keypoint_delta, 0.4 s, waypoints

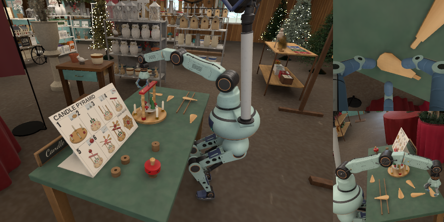R -179 592 1536, 0 100 1, -32 1 -95, 53, tips 0 -34 136, 30 17 136, -30 17 136. Base. Camera 624, 1 47 88, 100 -2 0

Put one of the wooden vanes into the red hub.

R500527502498501504497500495t500501499i499500499m501500499
